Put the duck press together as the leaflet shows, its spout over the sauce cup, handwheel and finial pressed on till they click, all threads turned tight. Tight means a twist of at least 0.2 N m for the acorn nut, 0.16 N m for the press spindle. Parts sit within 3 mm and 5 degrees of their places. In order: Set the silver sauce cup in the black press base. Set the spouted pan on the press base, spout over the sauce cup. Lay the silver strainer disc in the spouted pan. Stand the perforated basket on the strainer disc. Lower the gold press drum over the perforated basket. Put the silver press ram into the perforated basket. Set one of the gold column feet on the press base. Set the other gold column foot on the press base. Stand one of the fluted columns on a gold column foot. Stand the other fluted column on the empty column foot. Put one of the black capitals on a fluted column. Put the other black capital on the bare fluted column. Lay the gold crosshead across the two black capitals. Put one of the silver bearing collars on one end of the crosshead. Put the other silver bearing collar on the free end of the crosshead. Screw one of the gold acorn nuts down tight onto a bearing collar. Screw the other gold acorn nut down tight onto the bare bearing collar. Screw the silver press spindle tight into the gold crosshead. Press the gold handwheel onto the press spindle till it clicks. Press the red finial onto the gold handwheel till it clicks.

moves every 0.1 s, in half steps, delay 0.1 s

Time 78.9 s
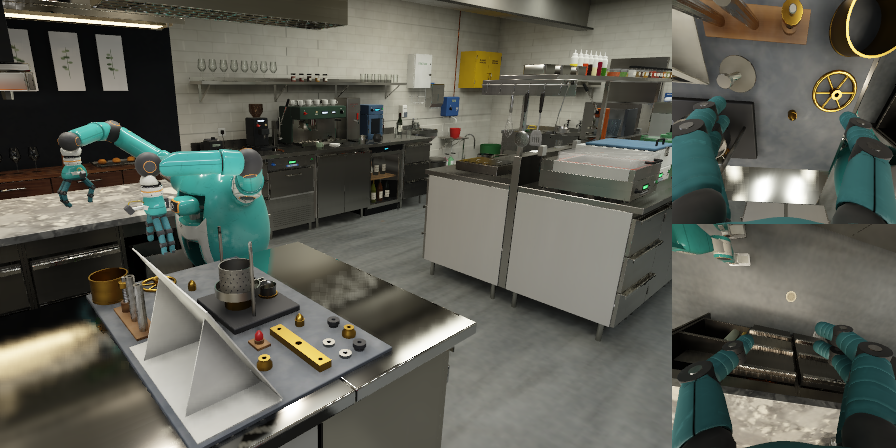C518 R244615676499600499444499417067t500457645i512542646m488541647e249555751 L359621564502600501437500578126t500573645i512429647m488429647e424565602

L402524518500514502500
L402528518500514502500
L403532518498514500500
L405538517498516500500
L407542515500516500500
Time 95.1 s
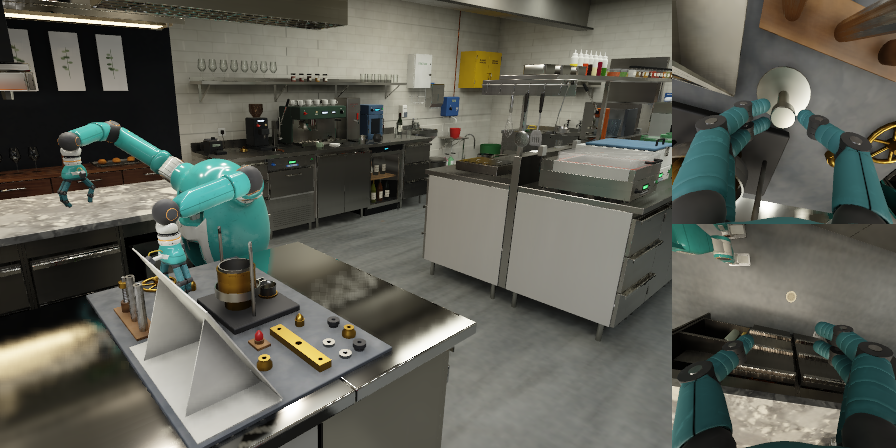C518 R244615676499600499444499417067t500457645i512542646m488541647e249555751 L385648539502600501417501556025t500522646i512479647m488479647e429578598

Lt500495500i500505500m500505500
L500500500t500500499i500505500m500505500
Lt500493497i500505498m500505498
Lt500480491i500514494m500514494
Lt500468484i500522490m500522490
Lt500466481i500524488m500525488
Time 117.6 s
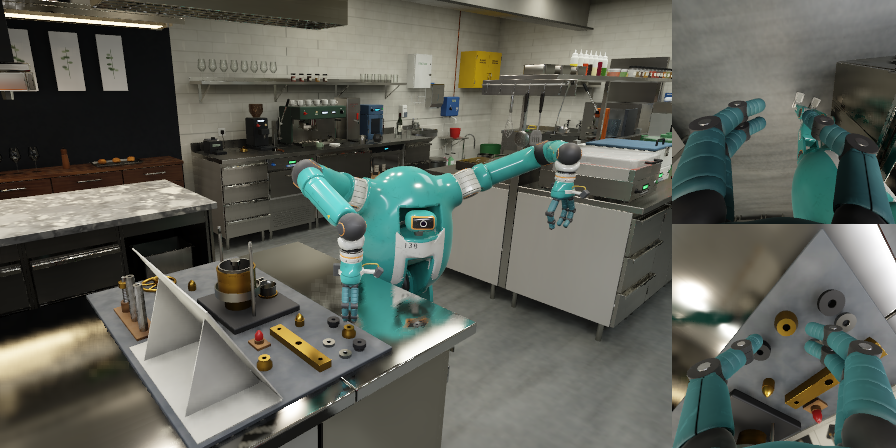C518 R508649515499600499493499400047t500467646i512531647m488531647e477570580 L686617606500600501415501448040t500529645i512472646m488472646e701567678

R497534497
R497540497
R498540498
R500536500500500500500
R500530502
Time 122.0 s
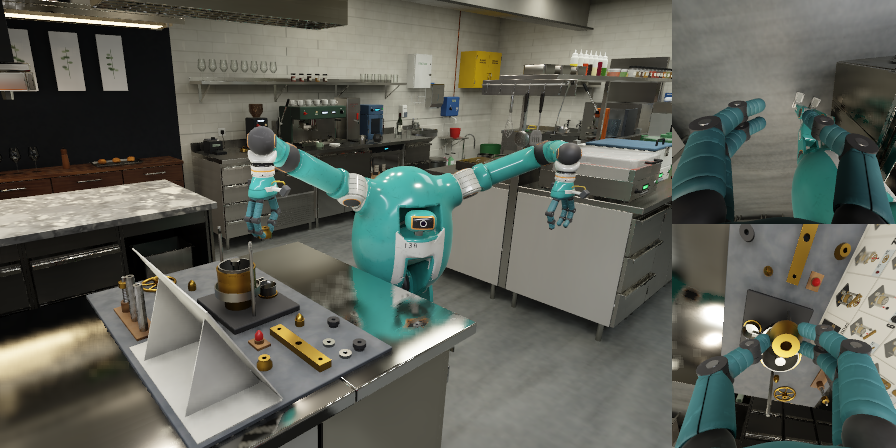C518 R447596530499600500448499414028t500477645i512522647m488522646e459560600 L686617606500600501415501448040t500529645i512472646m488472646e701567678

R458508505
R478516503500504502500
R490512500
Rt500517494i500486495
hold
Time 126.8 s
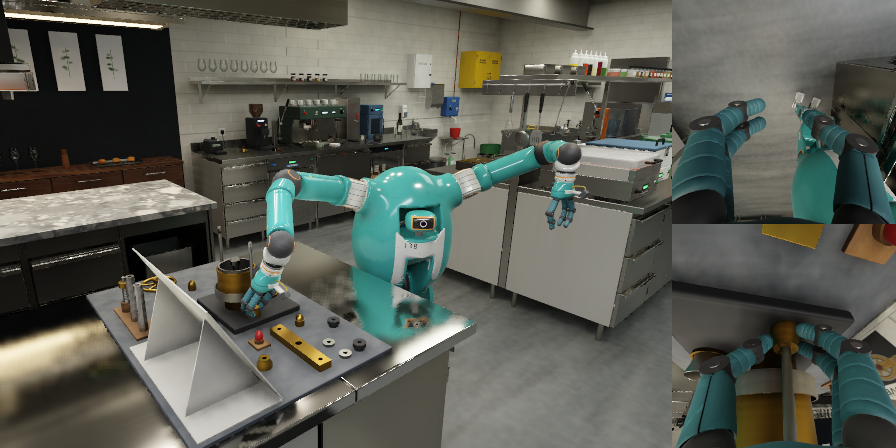C518 R442655531464591523444499417024t500480645i512521645m488521646e461579588 L686617606500600501415501448040t500529645i512472646m488472646e701567678

Rm500487495
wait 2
R500502502t500506498i500494498m500493498
Rt500499500i500499500m500500501
Rt500498500i500501500m500501500
Rt500497500i500502500m500502500
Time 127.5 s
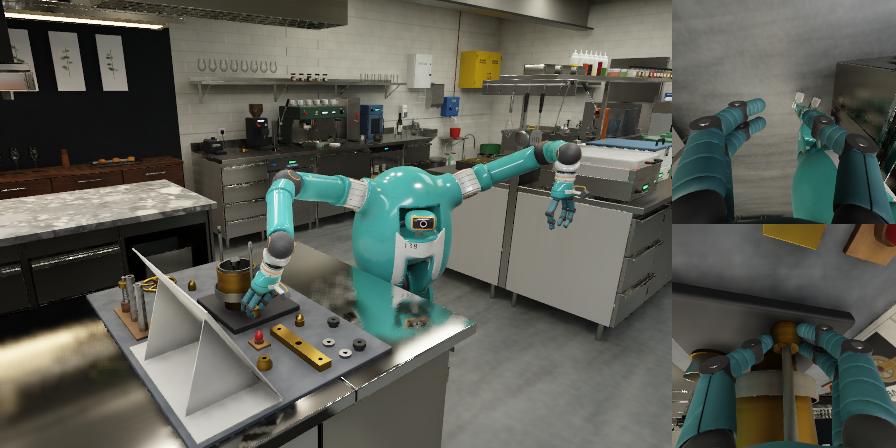C518 R442656531464591523444499417026t500479645i512522646m488523647e461580588 L686617606500600501415501448040t500529645i512472646m488472646e701567678

Rt500496500i500504500m500503499
Rt500491500i500509500m500507499
R498500500t500490500i500512501m500508499
Rt500493500i500513501m500506500
Ri500511501
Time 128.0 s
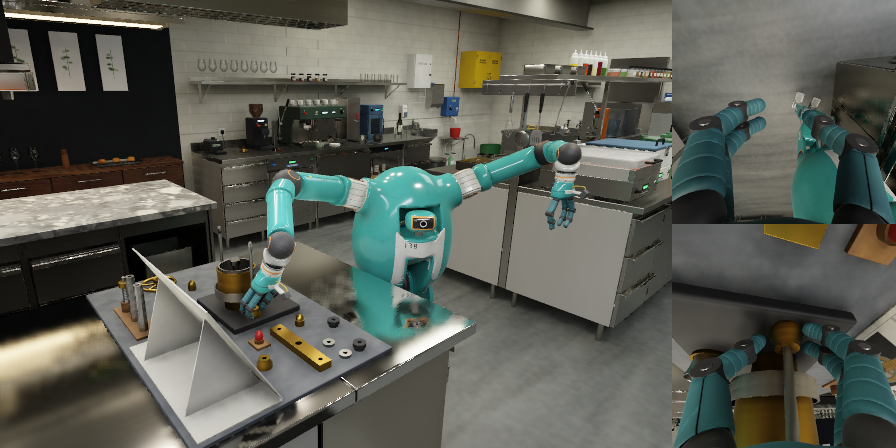C518 R442656531464591523444499417045t500468645i512531646m488530646e461579588 L686617606500600501415501448040t500529645i512472646m488472646e701567678

Ri500508501
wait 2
Ri500502501
Ri500501501
R502494498i500500501
R507482494
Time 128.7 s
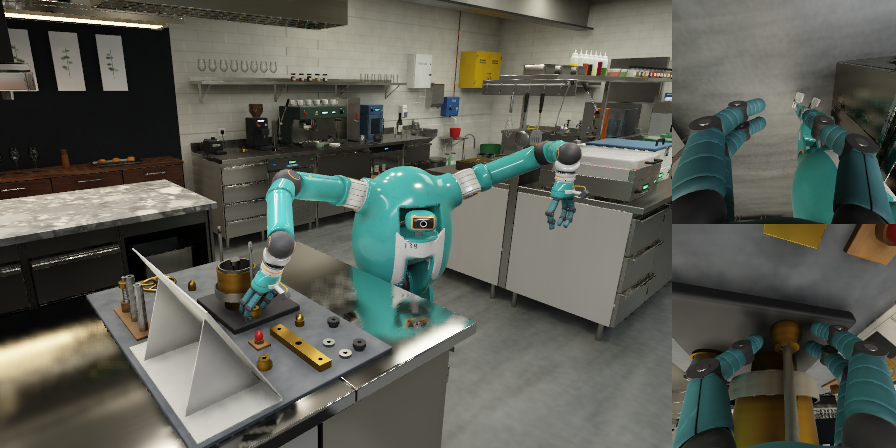C518 R442655531464591523444499417049t500468645i512538647m488531646e461579588 L686617606500600501415501448040t500529645i512472646m488472646e701567678

R517466494i500496500
R530452495i500494499
R544456506
R558474520
R558494528
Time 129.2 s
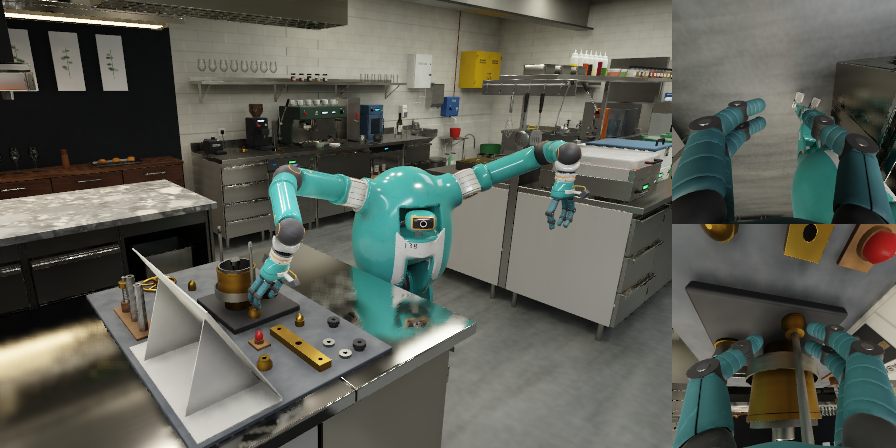C518 R452646532464591523444499417047t500468645i512532646m488531646e461575589 L686617606500600501415501448040t500529645i512472646m488472646e701567678

R551508526
R539512520
R529512512
R518508506
hold
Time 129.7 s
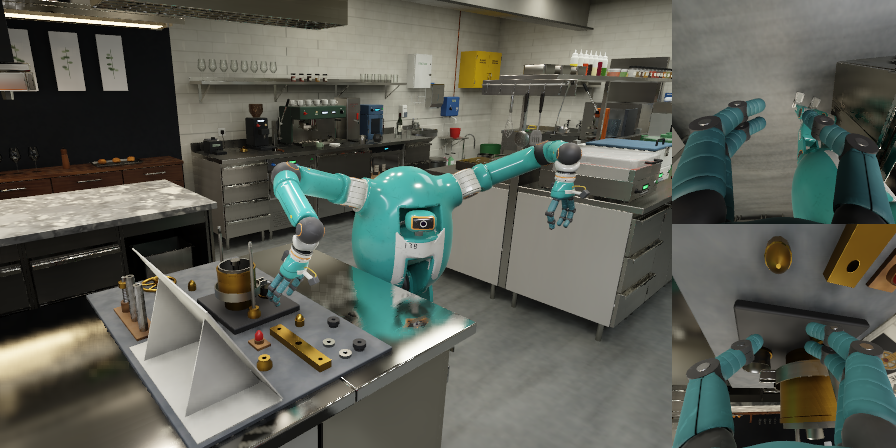C518 R461648536464590523444499417047t500468645i512532646m488531646e460574590 L686617606500600501415501448040t500529645i512472646m488472646e701567678

hold
hold
B503501501
B512504505
B525509511
B538514516
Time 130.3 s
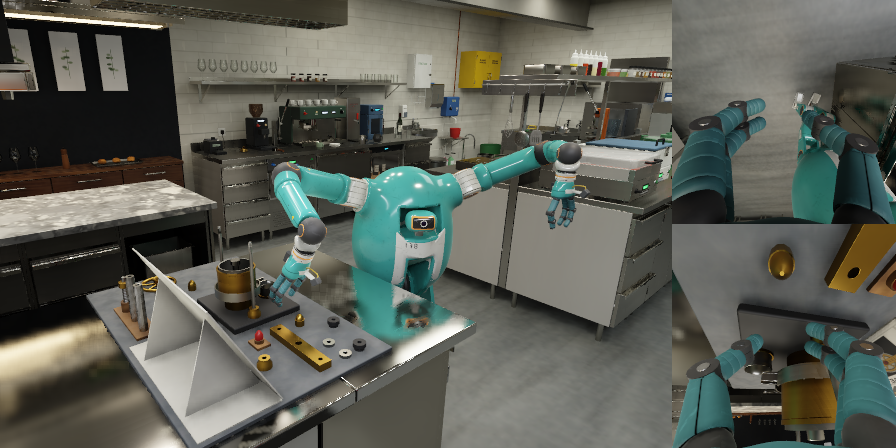C518 R464648534464591522445499417047t500468645i512532646m488531646e464574584 L688616606500600501415501447040t500529645i512472646m488472646e704567676

B548518520
B555520523
R502500500 B557521525
B556521524
B551519522
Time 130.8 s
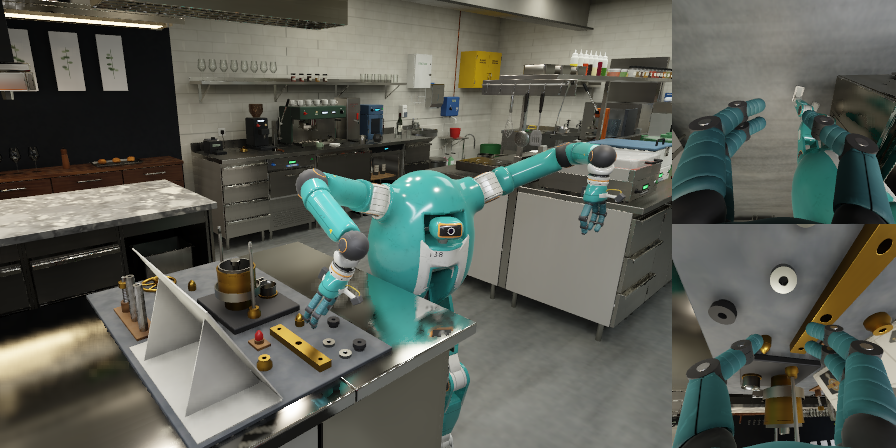C518 R494648501462591520452499412047t500468645i512532646m488531646e490574551 L711617591500600501420501440040t500529645i512472646m488472646e721567663

B544516519
B534512515
B521508509
B508503504
hold
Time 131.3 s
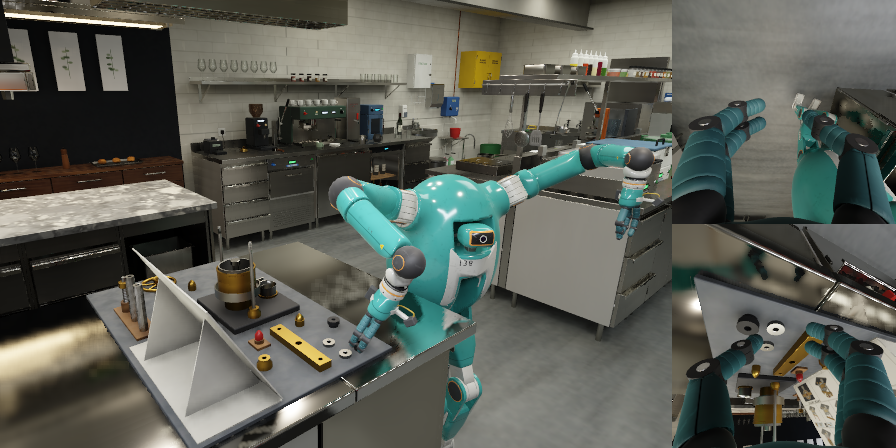C518 R516648480461590518457499410047t500468645i512532646m488531646e506574534 L728617582499600502423501436040t500529645i512472646m488472646e731567656

hold
hold
hold
R503500497
hold
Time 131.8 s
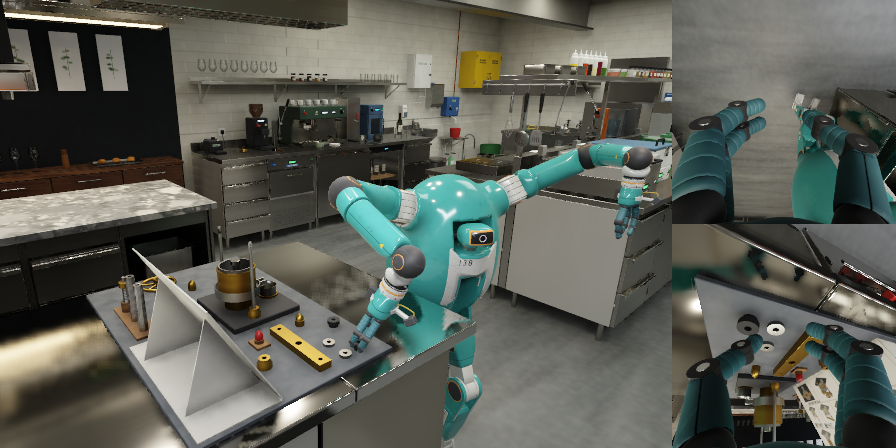C518 R515648481461590518457499410047t500468645i512532646m488531646e506574534 L727617583500600502423501436040t500529645i512472646m488472646e731567656

hold
hold
hold
R497482497499492496500
R489460496496484493500
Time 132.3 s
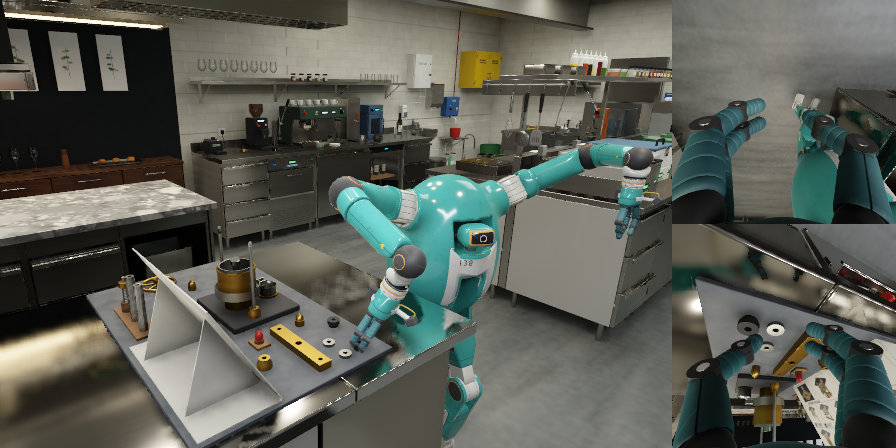C518 R515648481461591517458499409047t500468645i512532646m488531646e505574535 L727617583500600501423501436040t500529645i512472646m488472646e731567656

R472444492495476489500
R454440488495468487500
R433444484496464482500
R417454486498460482500
R406470490498460482500
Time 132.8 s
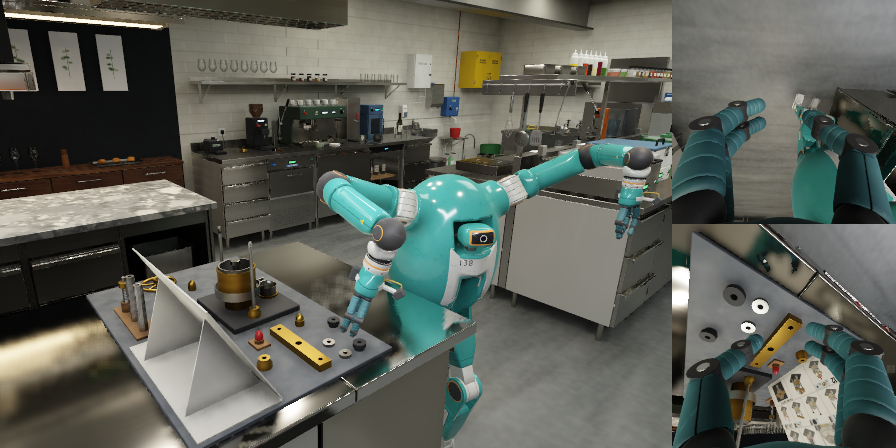C518 R504634478471596504484500401047t500468645i512532646m488531646e493573546 L727617583500600501423501436040t500529645i512472646m488472646e731567656

R400484494500462482500
R399500496500464484500
R400514500501466485500
R400526504503468485500
R403536505503468487500
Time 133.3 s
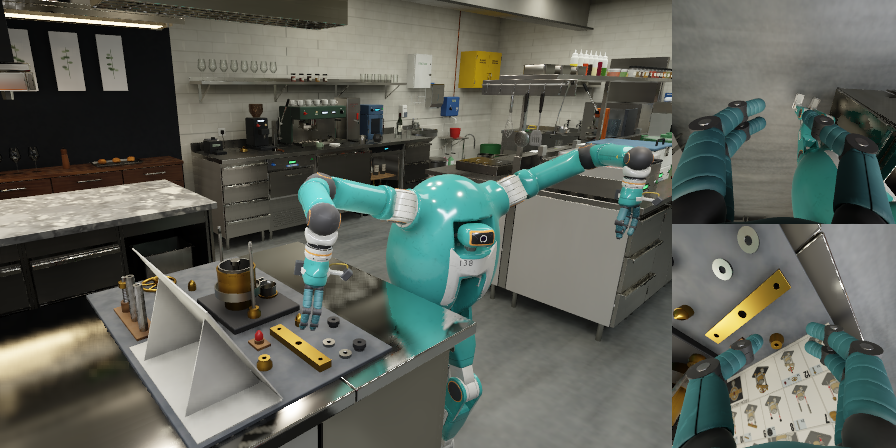C518 R477633477487599497517500402047t500468645i512532646m488531646e487576553 L727617583500600501423501436040t500529645i512472646m488472646e731567656

R411548506504470489500
R424558507504472489500
R444560506504476491500e517524467
R464558504503482493500e517526465
R484546502501490496500
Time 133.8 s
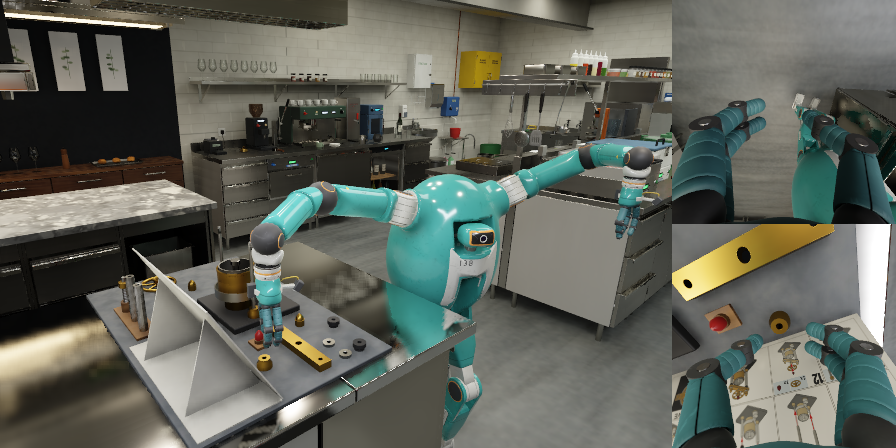C518 R457647478499600499541500409047t500468645i512532646m488531646e490583545 L727617583500600501423501436040t500529645i512472646m488472646e731567656

R494536501
R498520500
R500506500
hold
hold
